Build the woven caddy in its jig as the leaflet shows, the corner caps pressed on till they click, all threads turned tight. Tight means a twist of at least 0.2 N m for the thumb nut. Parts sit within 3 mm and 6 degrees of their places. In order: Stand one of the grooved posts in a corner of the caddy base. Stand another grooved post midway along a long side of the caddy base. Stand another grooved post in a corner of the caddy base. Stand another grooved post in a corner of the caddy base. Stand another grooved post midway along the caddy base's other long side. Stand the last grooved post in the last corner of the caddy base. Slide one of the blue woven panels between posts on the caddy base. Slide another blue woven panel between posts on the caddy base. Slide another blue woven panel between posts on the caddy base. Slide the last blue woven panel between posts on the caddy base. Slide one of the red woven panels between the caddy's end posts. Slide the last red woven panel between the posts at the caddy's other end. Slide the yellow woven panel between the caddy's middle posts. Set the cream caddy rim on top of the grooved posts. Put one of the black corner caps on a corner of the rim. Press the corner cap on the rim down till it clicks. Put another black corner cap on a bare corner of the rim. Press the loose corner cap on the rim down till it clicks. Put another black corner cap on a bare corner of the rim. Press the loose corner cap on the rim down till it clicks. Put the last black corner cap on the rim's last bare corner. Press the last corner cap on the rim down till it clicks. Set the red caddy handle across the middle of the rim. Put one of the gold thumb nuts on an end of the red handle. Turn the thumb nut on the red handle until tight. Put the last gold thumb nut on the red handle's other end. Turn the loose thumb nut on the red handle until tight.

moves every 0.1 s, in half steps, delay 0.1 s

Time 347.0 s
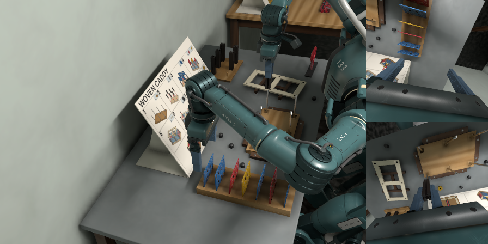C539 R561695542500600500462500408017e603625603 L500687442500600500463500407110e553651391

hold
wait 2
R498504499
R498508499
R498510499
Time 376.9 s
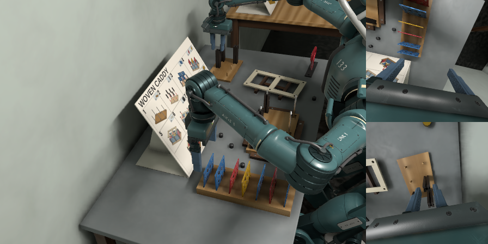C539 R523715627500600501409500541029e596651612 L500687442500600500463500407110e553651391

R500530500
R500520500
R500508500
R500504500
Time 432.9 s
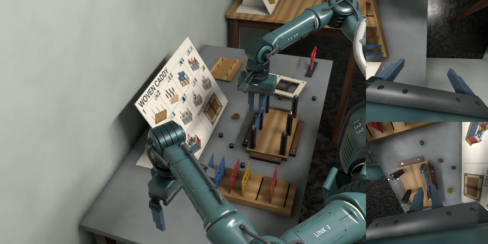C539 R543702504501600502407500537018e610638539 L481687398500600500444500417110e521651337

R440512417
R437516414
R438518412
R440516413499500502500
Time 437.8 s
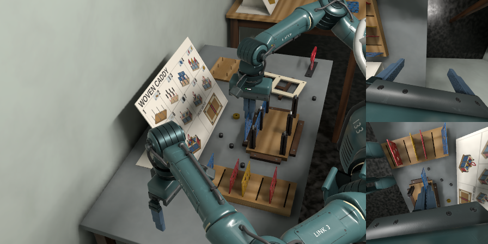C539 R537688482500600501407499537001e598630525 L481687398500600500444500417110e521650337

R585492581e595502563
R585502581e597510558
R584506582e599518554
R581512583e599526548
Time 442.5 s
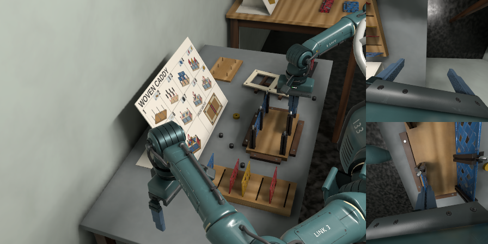C539 R579720522501600501407500537006e645652553 L481687398500600500444500417110e521650337

R500500500
R500496500
R500476500e502486496
R500450500e505476493
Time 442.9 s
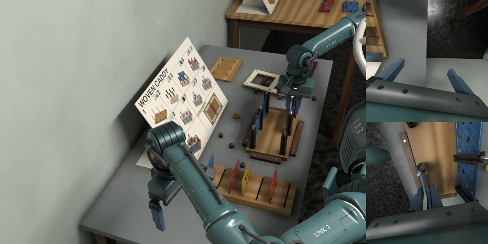C539 R579720522501600501407500537018e645652553 L481687398500600500444500417110e521650337

R496422498e506468492
R491408492e496466489
R467424475e463460486
R441454455e427460481
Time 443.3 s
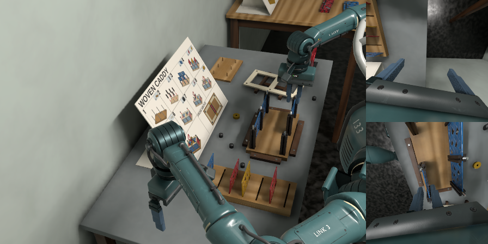C539 R577704520500600501407500538018e644644551 L481687398500600500444500417110e521651337

R419482441e399464476
R410496432e389472469
R407502429e387478459
R405502428
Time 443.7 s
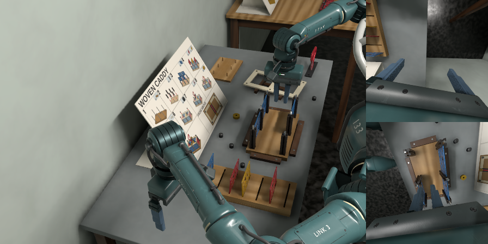C539 R560700508501600501407501538018e622638544 L481686398500600500444500417110e521650337

R407504429
R407506429
R407510429
R407512429
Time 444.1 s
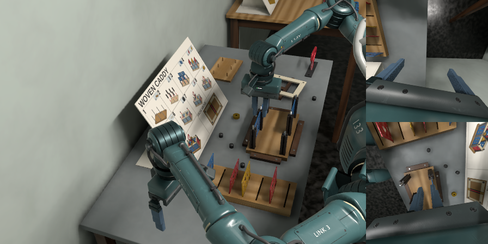C539 R544701495501600501407501538018e605637536 L481687398500600500444500417110e521651337

R407514429e414512421
R406518431
R406520431
R410522432
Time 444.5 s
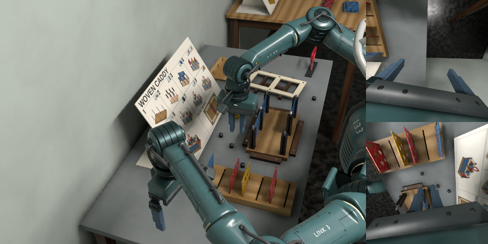C539 R524703480501600501407501538018e587640520 L481687398500600500444500417110e521651337

R418522438
R426520448
R444522463
R464524478
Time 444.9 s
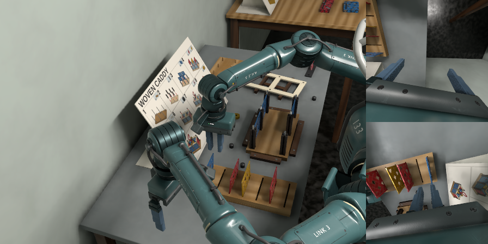C539 R507708467501600501407501538018e574648500 L481687398500600500444500417110e521651337

R482522492
R494518499
R499512502
hold
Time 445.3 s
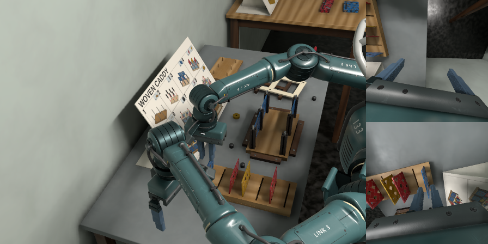C539 R503712463501600501407500537018e571653493 L481687398500600500444500417110e521651337

hold
R500500500
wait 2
R500516500
R500532500
R501540503502498501500
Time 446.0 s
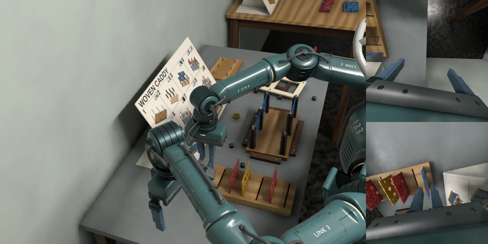C539 R503715463500600501407500537018e571655494 L481687398500600500444500417110e521651337

R501534503
R500524500500500500500
R500516500
R500508500
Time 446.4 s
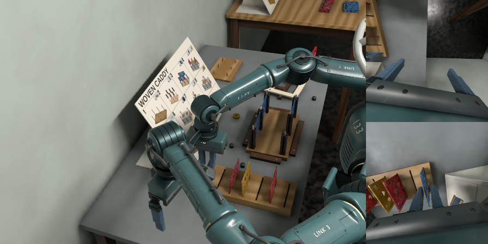C539 R503721464500600502407500537018e570657494 L481687398500600500444500417110e521651337

R500504500
hold
R500500500500500500481
hold
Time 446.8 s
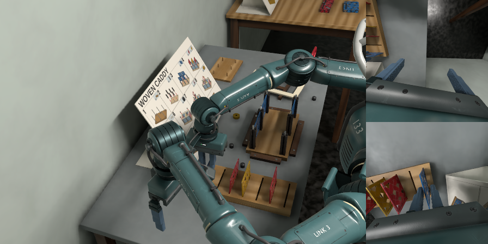C539 R503722464500600502407500537018e570658494 L481687398500600500444500417110e521651337

hold
hold
hold
hold
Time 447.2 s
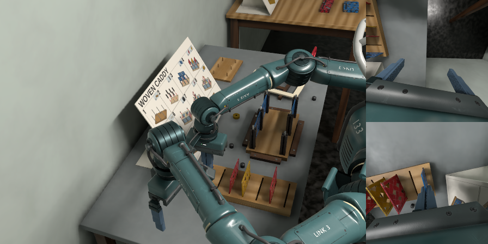C539 R503722464500600502407500537001e570658494 L481687398500600500444500417110e521651337

R500480500
R500456500
R500426500
R504410500
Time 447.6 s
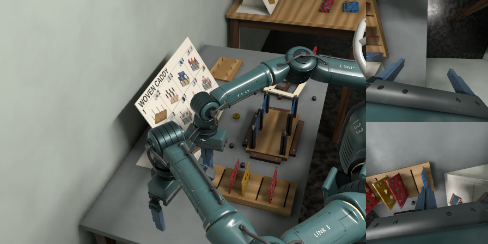C539 R503716464500600502407500537001e571655494 L481687398500600500444500417110e521651337

R525406507
R552416516
R578438525e548432575
R596460531
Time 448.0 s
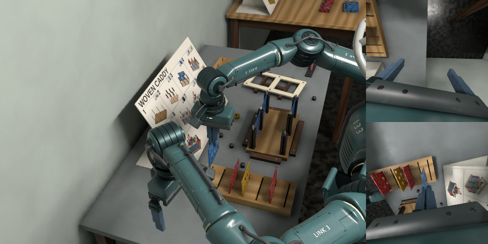C539 R512696466500600502407499537001e577641503 L481687398500600500444500417110e521651337

R606474533
R607476534
R606478537
R603482543
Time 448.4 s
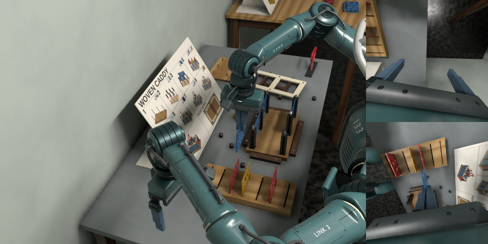C539 R533691474499600502407499537001e592632521 L481687398500600500444500417110e521651337

R602488551
R600492557
R595498563e592498564
R588504569e594504559
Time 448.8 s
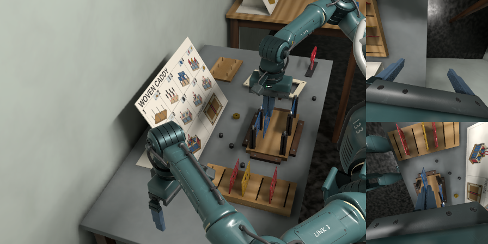C539 R551689483499600501407499537001e605631532 L481687398500600500444500417110e521651337

R577506564
R565508557499500497500
R545512541
R530516526
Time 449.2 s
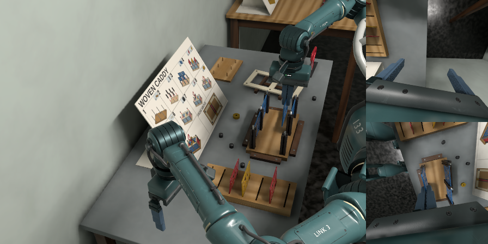C539 R566690496500600501407500537001e623633542 L481687398500600500444500417110e521651337

R516518513
R507516505
R499510502
hold
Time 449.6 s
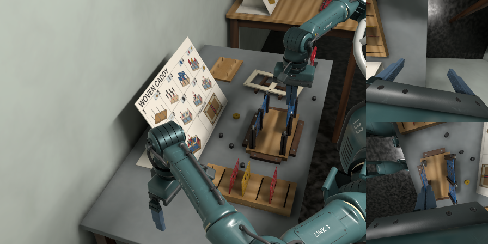C539 R569693498501600501407500537001e627636545 L481687398500600500444500417110e521651337

R500502500
hold
hold
hold
R500504500
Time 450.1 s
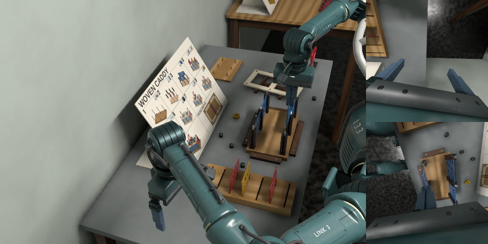C539 R569694498501600501407500537001e627636545 L481687398500600500444500417110e521651337

R500508500499500502500
R499516502
R499522502
R500522500
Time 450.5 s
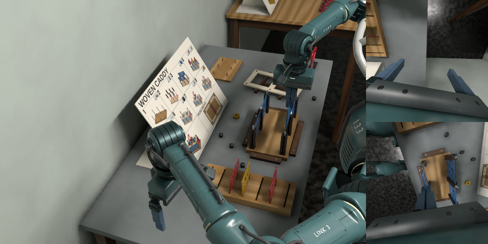C539 R569696499500600500407500537001e628637546 L481687398500600500444500417110e521651337

R501518498
R500512500
R500508500
R500506500
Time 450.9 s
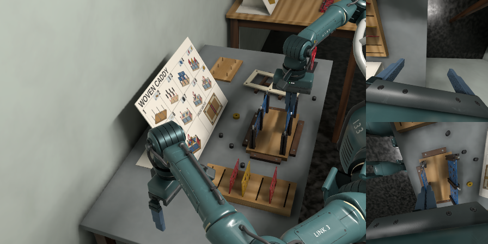C539 R569699498500600500407500537001e627639546 L481687398500600500444500417110e521651337

R500508500
R500508500
hold
R500502500
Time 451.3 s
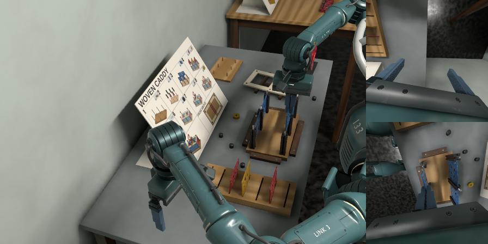C539 R569701498500600500407500537001e627639547 L481687398500600500444500417110e521651337

hold
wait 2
R500522500e496500498
R500544500
R500562500
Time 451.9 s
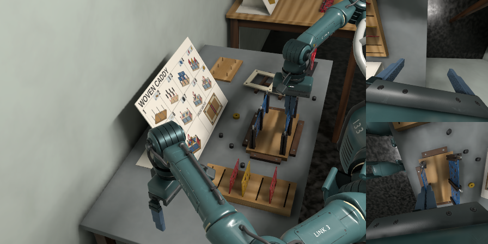C539 R569704498500600501407500537001e626639547 L481687398500600500444500417110e521651337

R500568500
R500562500
R500546500
R499530502
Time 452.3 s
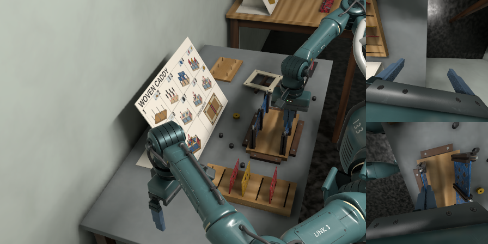C539 R569717498500600500407500537001e624645548 L481687398500600500444500417110e521651337

R500520500
R500510500
R500504500
hold
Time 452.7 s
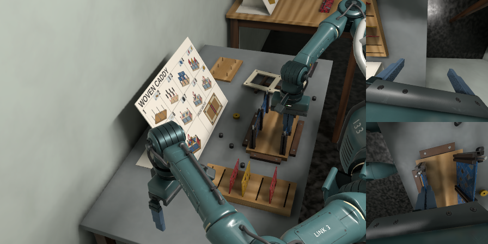C539 R569720498500600501407500537001e622647548 L481687398500600500444500417110e521651337

hold
R500504500500502500517
hold
hold
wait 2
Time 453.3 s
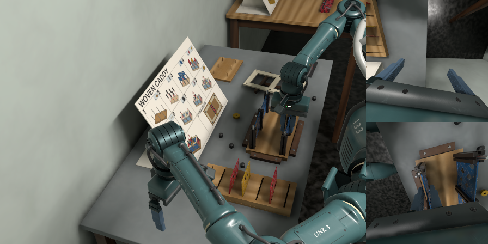C539 R569720498500600501407500538018e622647548 L481687398500600500444500417110e521651337

hold
R500488500
R500466500
R498438499
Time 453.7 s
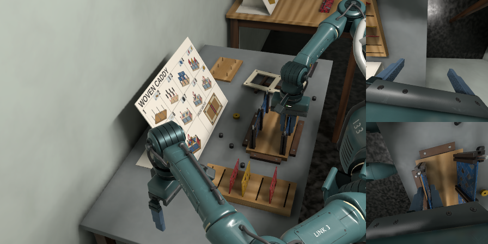C539 R569720498500600501407500538018e622647548 L481687398500600500444500417110e521651337

R499412497e516458489
R493416477e499454482
R483446449500498500500e464460471
R471482422e430472461
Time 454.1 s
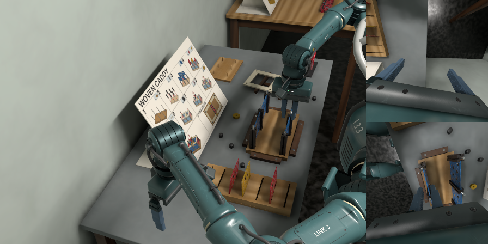C539 R569704497499600501407499538018e625639546 L481686398500600500444500417110e521650337

R463504405e409478447
R460516396e404484439
R460518391
R460518391500500500500
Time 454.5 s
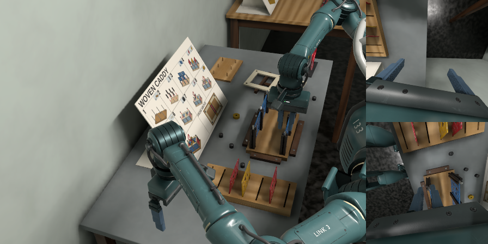C539 R562703479500600501407500537018e608634536 L481687398500600500444500417110e521650337

R459518393
R461518400
R465516411
R473516427
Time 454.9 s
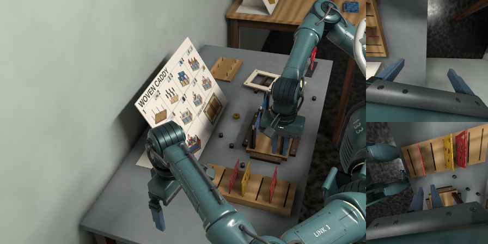C539 R553707457500600502407500537018e590634519 L481687398500600500444500417110e521650337

R482520451
R490522474500500500500e483504473
R496520489
R497512497
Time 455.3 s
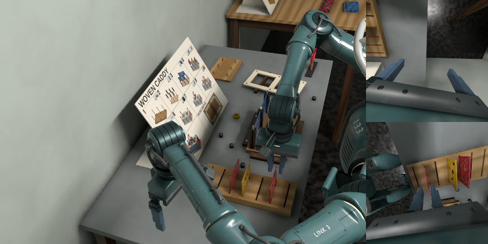C539 R549711445500600502407500537018e582636508 L481687398500600500444500417110e521651337

R500508500
hold
hold
hold
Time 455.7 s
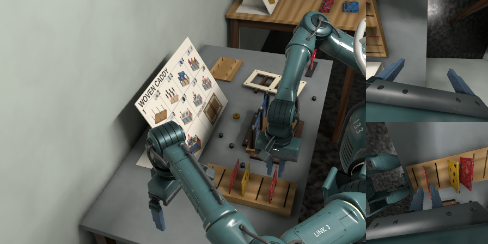C539 R549713445500600502407500537018e582637508 L481687398500600500444500417110e521651337

R499500502
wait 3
R500516500
R498532499
R499538497
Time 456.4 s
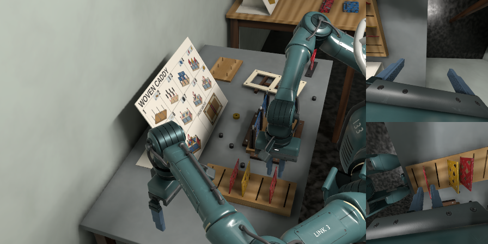C539 R549715445500600502407500537018e581638508 L481687398500600500444500417110e521651337

R499532497
R500524500
R500516500
R500508500
